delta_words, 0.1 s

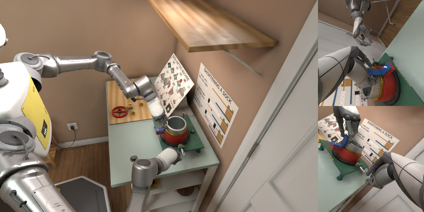R 89 760 488, 31 91 29, 66 -42 62, 7, tips 17 39 135, 26 62 136, 7 62 135, -10 43 72. L 53 727 689, 48 87 9, -26 5 97, 23, tips 14 -23 134, 16 -78 135, 7 -47 72, -11 -44 66. Base. Camera 898, 3 66 75, 100 -4 0

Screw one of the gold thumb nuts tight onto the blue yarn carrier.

R right 0 close 1t500500500m500500500r500500500 L right 0 close 1t501499500i500500500m499500507r500500504 B500500500
